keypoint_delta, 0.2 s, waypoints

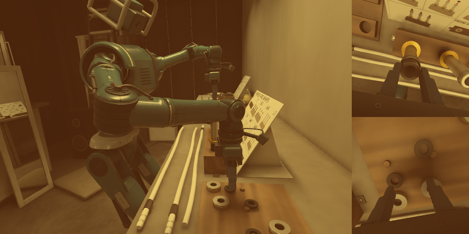R 142 324 544, 1 100 1, -16 1 -99, 54. L 182 142 997, 0 100 1, -16 1 -99, 32. Base. Camera 388, -2 23 97, 100 7 0

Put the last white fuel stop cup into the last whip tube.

R500500501 L499507500507499530497500468 B499500500
